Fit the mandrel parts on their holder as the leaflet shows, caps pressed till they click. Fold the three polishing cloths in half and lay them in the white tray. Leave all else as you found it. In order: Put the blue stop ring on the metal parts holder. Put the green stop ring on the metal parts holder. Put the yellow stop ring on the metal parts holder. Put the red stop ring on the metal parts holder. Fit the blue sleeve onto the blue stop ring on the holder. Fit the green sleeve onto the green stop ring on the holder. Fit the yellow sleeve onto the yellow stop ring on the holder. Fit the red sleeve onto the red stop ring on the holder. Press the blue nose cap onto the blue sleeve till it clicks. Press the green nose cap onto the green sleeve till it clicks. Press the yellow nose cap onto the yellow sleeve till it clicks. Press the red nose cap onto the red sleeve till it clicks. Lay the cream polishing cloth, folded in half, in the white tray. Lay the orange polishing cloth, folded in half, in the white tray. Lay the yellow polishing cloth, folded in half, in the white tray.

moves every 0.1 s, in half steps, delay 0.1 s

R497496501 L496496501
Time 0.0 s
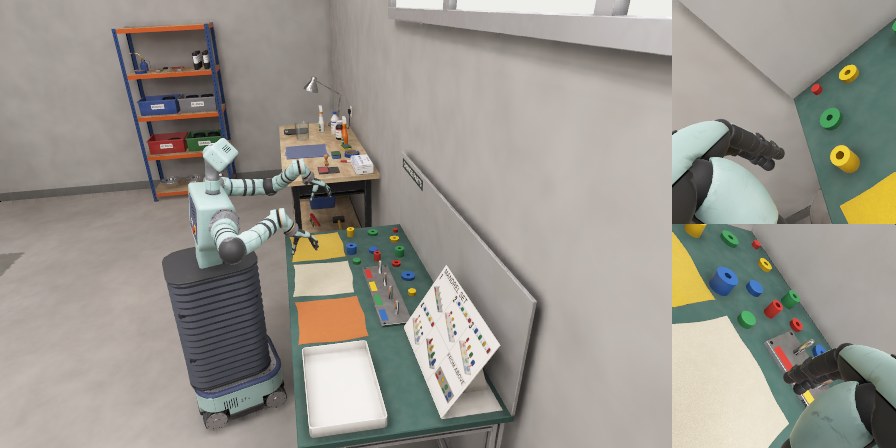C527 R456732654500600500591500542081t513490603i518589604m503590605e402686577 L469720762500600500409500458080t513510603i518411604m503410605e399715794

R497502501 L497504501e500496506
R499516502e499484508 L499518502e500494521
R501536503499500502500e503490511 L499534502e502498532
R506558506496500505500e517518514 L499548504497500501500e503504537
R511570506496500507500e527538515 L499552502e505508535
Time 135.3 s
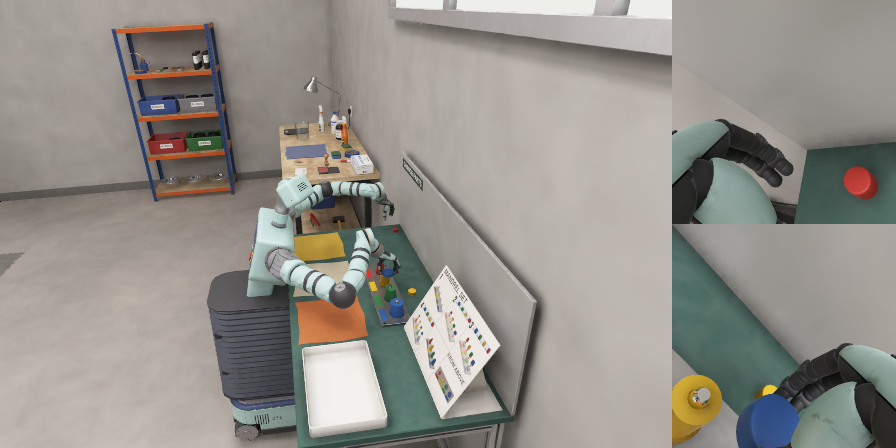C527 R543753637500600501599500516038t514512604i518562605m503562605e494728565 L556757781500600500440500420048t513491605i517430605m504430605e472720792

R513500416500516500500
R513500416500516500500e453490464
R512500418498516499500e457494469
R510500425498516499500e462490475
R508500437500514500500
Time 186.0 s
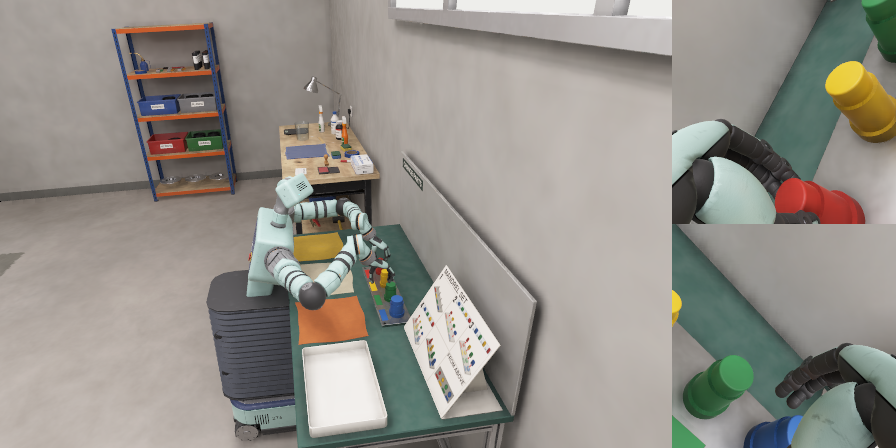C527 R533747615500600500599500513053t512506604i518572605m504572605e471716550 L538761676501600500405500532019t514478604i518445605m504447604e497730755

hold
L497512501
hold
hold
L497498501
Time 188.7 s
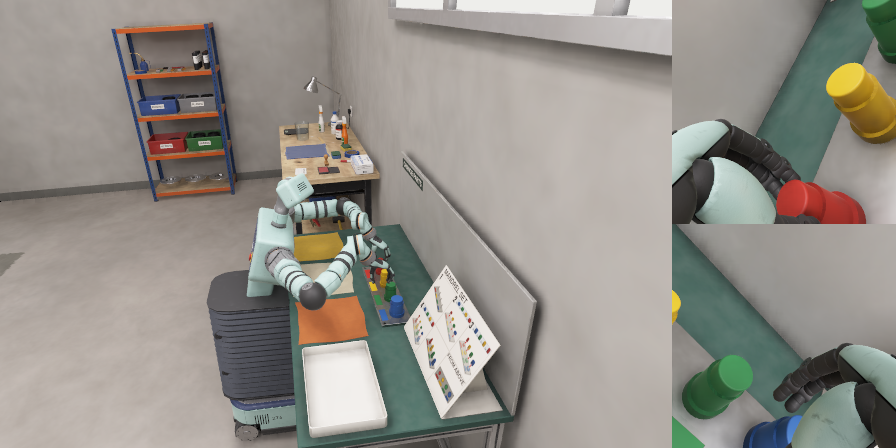C527 R534747615500600500599500513044t513511605i518567605m504568605e471716550 L538761676500600501405500532023t513481605i518444605m504446605e497730755

Rt500498500i500501500 Lt500505500i500494500m500493500
Lt500509499i500491500m500489500
Lt500506500
hold
hold
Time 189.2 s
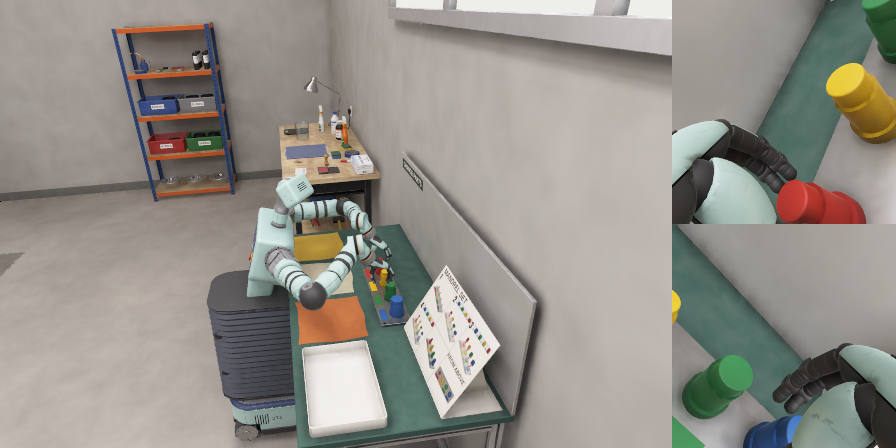C527 R534747615500600500599500513041t513513604i518566605m504567605e471716550 L538761676500600501405500532040t513488604i518435605m504436605e497729755

hold
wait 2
L497494501
L497480501
L497466503
L492456512500498500500
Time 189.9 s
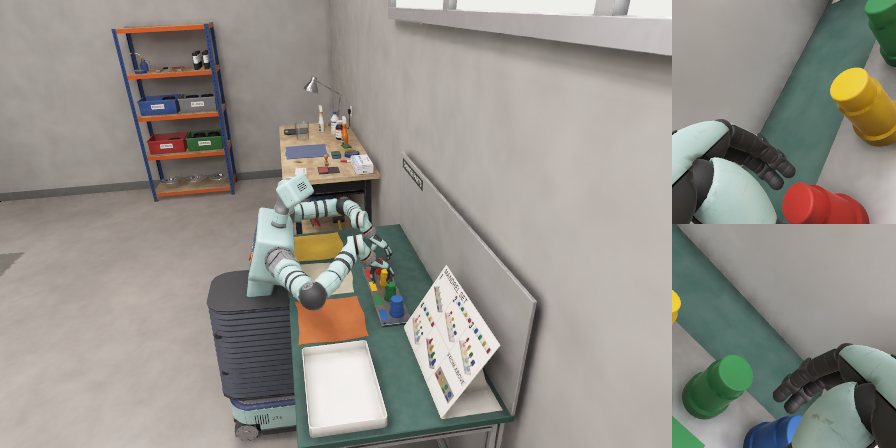C527 R534747615500600500599500513042t513512604i518566605m504567605e471716550 L538758676500600501405500532042t513489605i518434605m504434605e497728755

R497498503 L487454527500494500500
R496498513 L478470550498486499500t499499500
R494498525 L470486568499478497500
R491500539 L466496579501474498500
R490500549500502500500 L465498583500474500500
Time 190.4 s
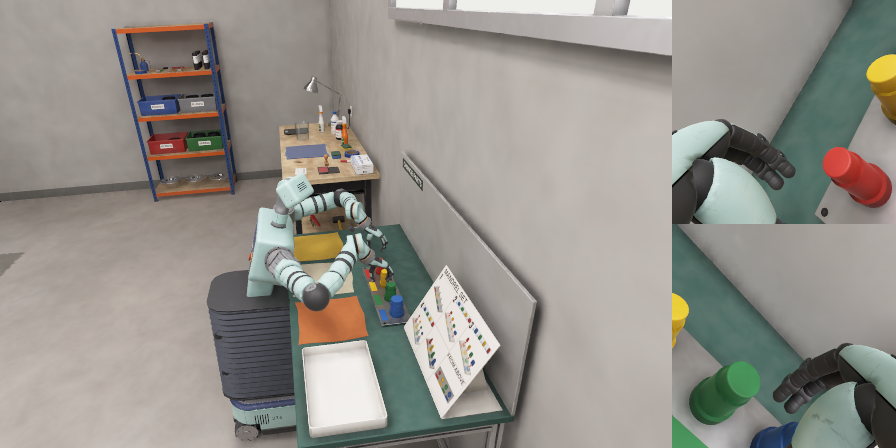C527 R533748619500600500599500513042t513512604i518566605m504567605e474718551 L533751688502600500402502519042t513488605i518434605m504434605e493721763

R490502558 L463498583499474502500
R488504563 L465498581500474500500
R487502565501502498500 L468498572502476501500
R489502566 L472498560502480501500
R489502566 L478496548500486500500e471496531
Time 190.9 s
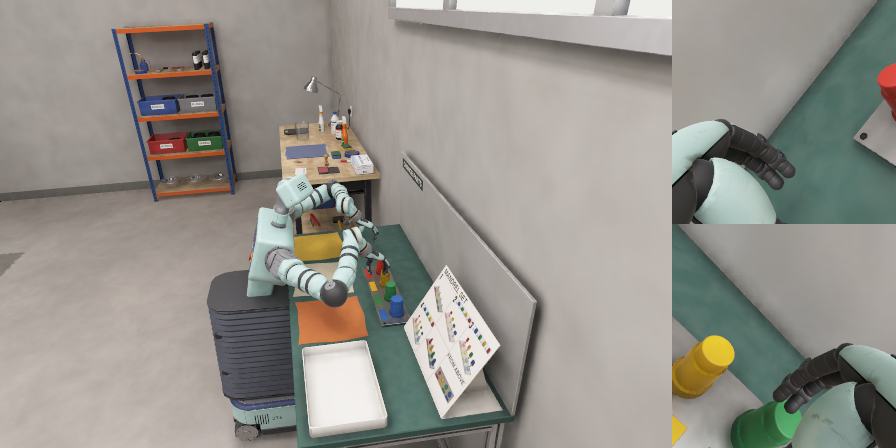C527 R531749635501600500599499511042t513512604i518566605m504567605e489722560 L525751709502600500400502496041t512488605i518434605m504434605e483715780

R487504565 L485498533500490500500e481502521
R487504565501502498500 L491498516e493504508
R488502563
R490502556
R492500546 L498496499
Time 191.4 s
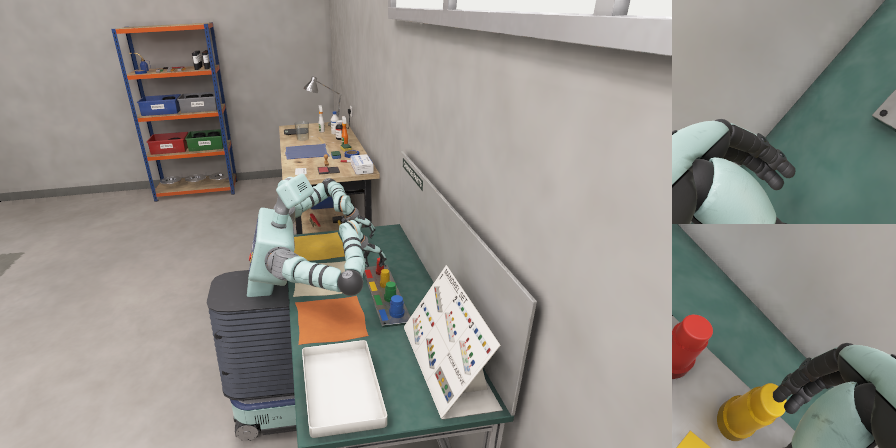C527 R529751653501600500600499510042t513512604i518566605m504567605e503722576 L522751715503600500401503490041t512488605i518434605m504434605e478715785

R491500535
R492498525
R496498511
hold
hold
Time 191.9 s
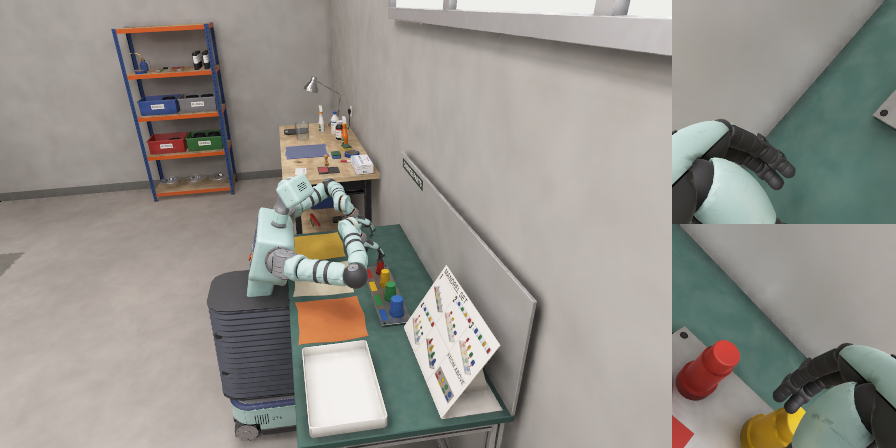C527 R528752660501600500599499510042t513512604i518566605m504567605e507720584 L522751715503600500400503490041t512488605i518434605m504434605e478714785

hold
hold
hold
L499496497
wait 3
B496499500
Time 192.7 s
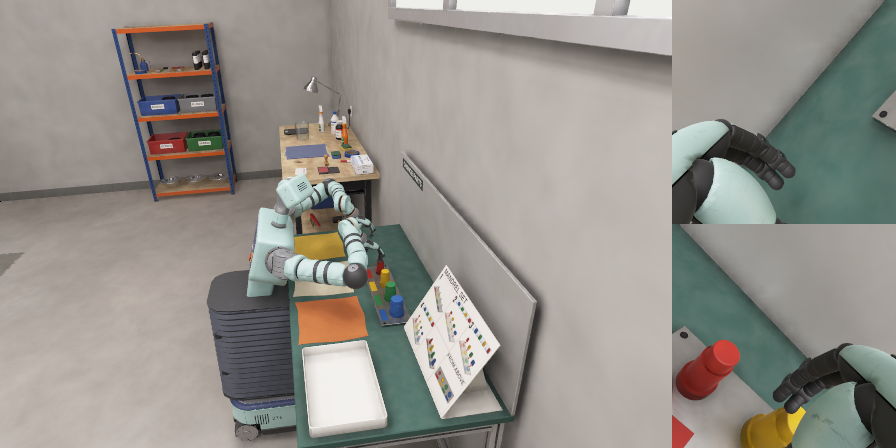C527 R528752660501600500599499510042t513512604i518566605m504567605e507720584 L522751715503600500400503490041t512488605i518434605m504434605e478714785

B486498500
B473496500
R486490498501502498500 B461494500
L487492496 B451493500
B444492500
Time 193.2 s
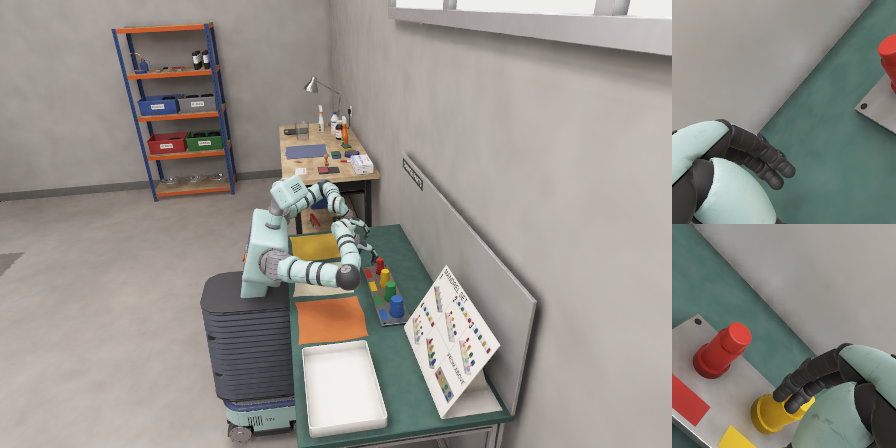C527 R518752657501600500600499509042t513512604i518566605m504567605e497720581 L512752712502600500400502490041t512488605i518434605m504434605e468714782

B441491500
R502500501 B441491500
B444491500
B449492500
B459494500
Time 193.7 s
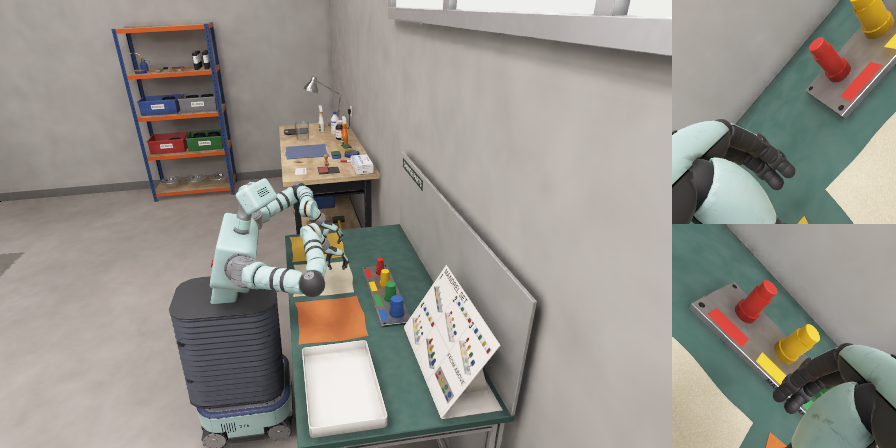C527 R487752648502600500600498509042t513512604i518566605m504567605e466720572 L481751703503600500400503490041t512488605i518434605m504434605e437715773

B471496500
B484498500
hold
hold
hold
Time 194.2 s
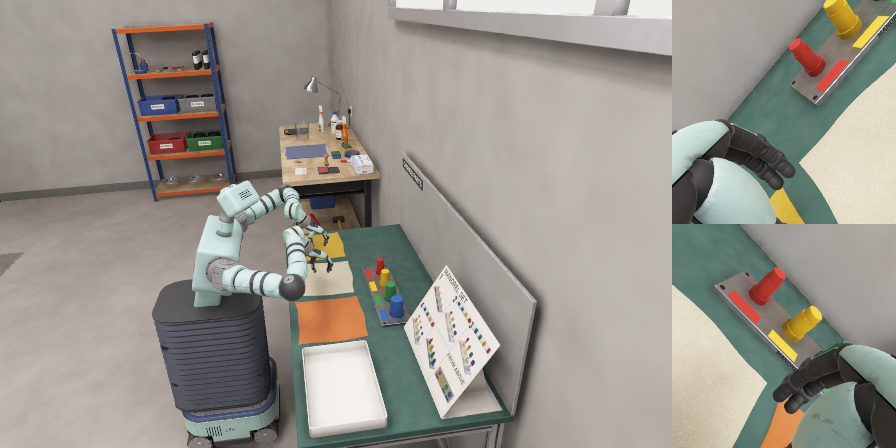C527 R473752644502600500600498509042t513512604i518566605m504567605e453721568 L468751699503600500400503490041t512488605i518434605m504434605e424715769

hold
hold
hold
hold
hold
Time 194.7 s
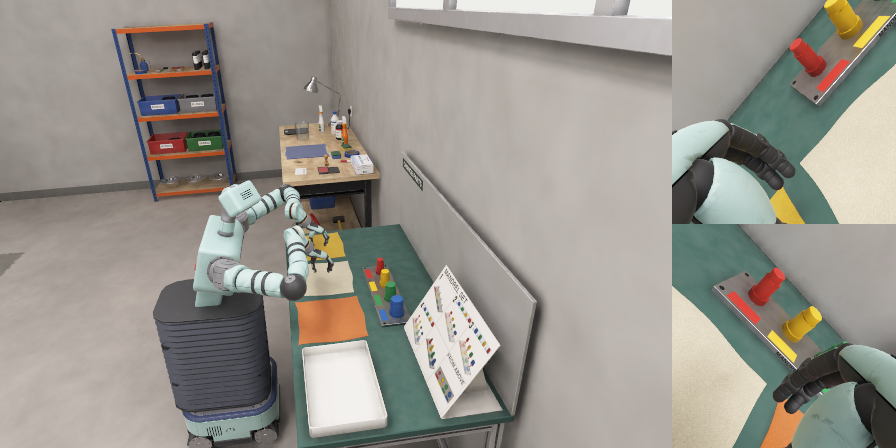C527 R473752644502600500600498509042t513512604i518566605m504567605e453720568 L468751699503600500400503490041t512488605i518434605m504434605e424714769

R498506499 L498506499
R496514499 L498516499
R498526499 L499526502
R500536500 L499536502
R500544500 L500546500
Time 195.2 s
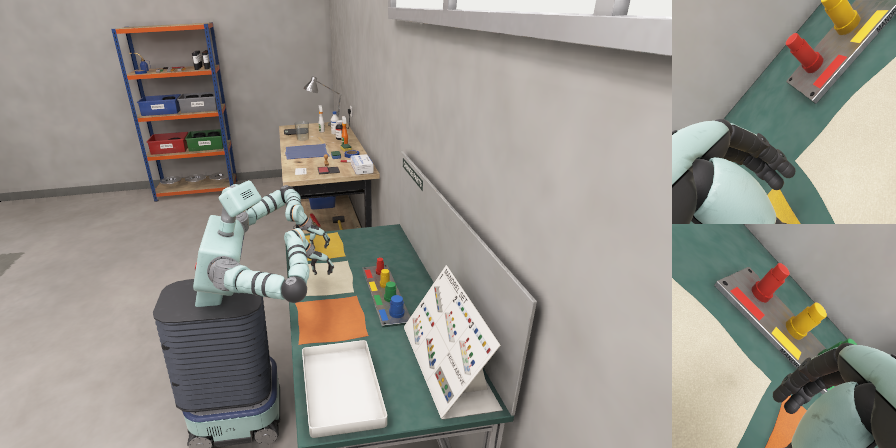C527 R474756644502600500600498509042t513512604i518566605m504567605e453723568 L468755699503600500400503490041t512488605i518434605m504434605e424717770

R500548500 L500550500
R500552500 L500552500
R498552499501498498500e496554499 L499552502
R498544499e494550498 L499546502
R498536499 L498538499500500500500
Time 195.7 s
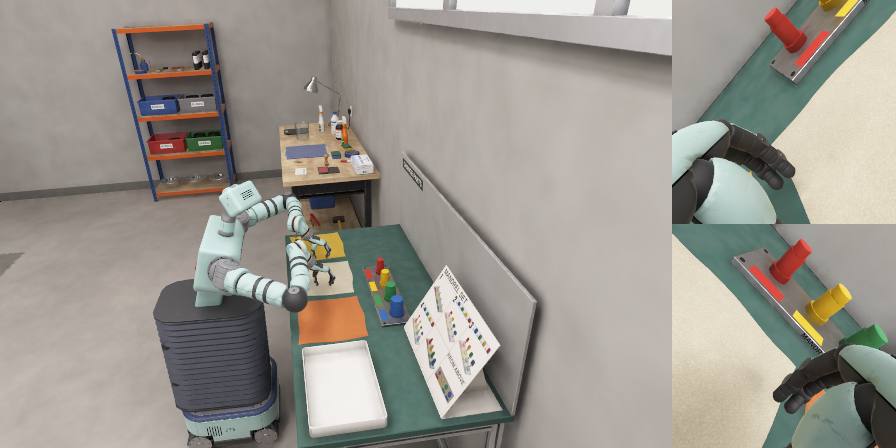C527 R474770644502600500600498510042t513512604i518566605m504567605e453734567 L469770700502600500400502490041t512488605i518434605m504434605e425727770

R497528501 L498528499
R497520501 L498520499
R498508499 L498508499
hold
hold
